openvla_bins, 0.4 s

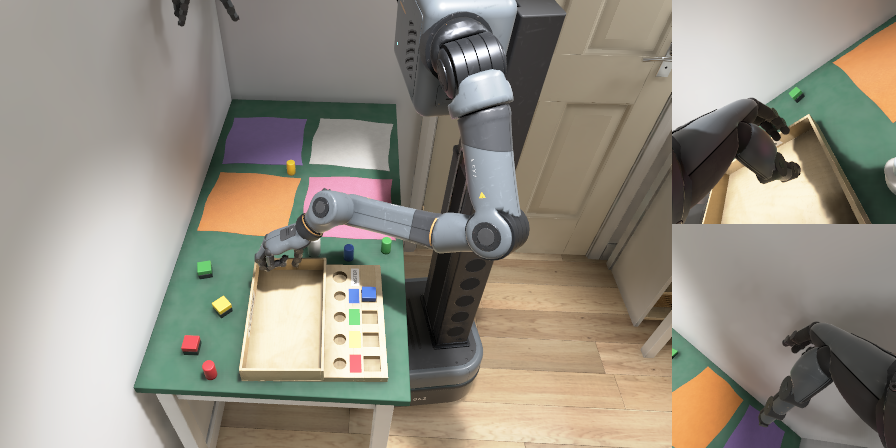R -289 -467 1178, 0 69 72, -100 7 -7, 96, tips 17 -13 122, 29 106 123, 6 107 125, -18 107 121. L -130 91 1243, -7 69 72, 99 -2 12, 47, tips 17 -15 124, 26 -79 125, 6 -79 125, -13 -40 66. Base. Camera 1051, 0 -69 -72

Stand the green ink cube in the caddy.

128 128 128 128 128 128 255 128 128 128 128 128 128 128 128 128 128 128 128 66 119 137 128 127 116 129 128 128 128 128 128 128 128 128 128 128 128 128 128 128 128
